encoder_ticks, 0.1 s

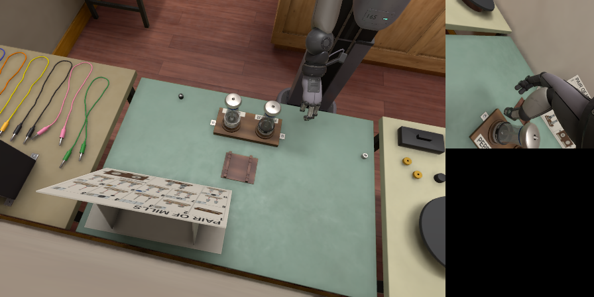R joints 156 14 -4 118 53 -3 -76, 499 -188 204, 0 0 -100, 98 19 0, 41, tips 12 13 105, 19 66 106, 5 66 106, -8 33 55. Torso joints 808. Base. Camera 992 -359 897, -40 -7 -91, -21 98 2
3821,2212,2008,3395,2647,2014,1188,41,12,13,105,19,66,106,5,66,106,-8,33,55,808,0,0,2048

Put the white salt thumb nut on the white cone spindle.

3726,2238,2156,3396,2638,2150,1204,38,12,14,105,19,64,106,5,64,106,-8,33,55,808,0,0,2048
